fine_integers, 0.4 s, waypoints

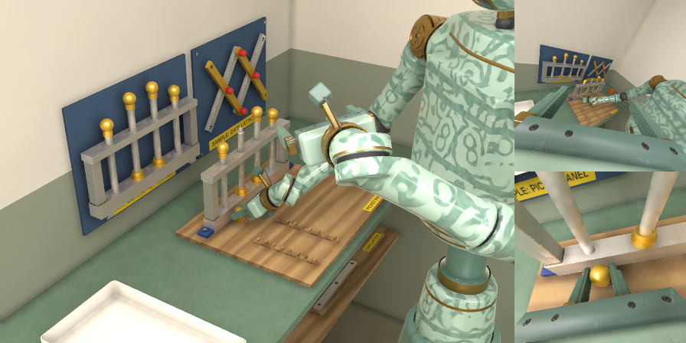R 480 -434 41, 57 -55 -61, -70 -72 0, 32. L 483 204 620, -4 -98 -19, -98 0 20, 110. Base. Camera 806 1083 1057, -21 -84 -49, -97 25 0
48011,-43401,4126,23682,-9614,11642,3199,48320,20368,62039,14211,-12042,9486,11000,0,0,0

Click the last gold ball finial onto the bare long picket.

45854,-43783,17656,23780,-9511,11639,2214,48336,20338,62038,14213,-12043,9485,11000,-1,-3,4
